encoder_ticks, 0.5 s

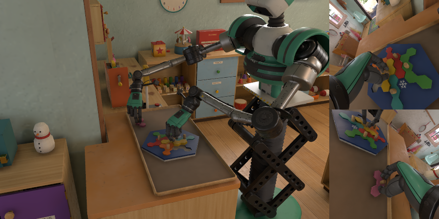R joints 62 36 -62 50 102 -63 -74, 594 -238 814, 1 1 -100, 32 95 1, 28, tips 15 25 124, 24 68 126, 6 68 125, -10 41 66, -21 39 60. L joints 46 21 -68 99 9 -90 81, 485 15 828, 1 -3 -100, -96 -29 0, 6, tips 15 -36 125, 24 -57 126, 7 -57 125, -10 -41 63, -21 -39 57. Torso joints 288. Base. Camera 819 1051 1485, -24 -87 -43, -96 28 -2
2752,2456,1341,2612,3212,1328,1204,28,15,25,124,24,68,126,6,68,125,-10,41,66,-21,39,60,2570,2282,1279,3177,2150,1024,2974,6,15,-36,125,24,-57,126,7,-57,125,-10,-41,63,-21,-39,57,288,0,0,2048

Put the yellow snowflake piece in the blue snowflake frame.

2752,2456,1341,2612,3212,1328,1204,27,15,26,124,24,68,126,6,68,125,-10,41,65,-21,39,60,2566,2279,1276,3170,2144,1032,2977,0,15,-39,123,24,-54,125,6,-55,125,-10,-41,62,-21,-39,57,288,0,0,2048
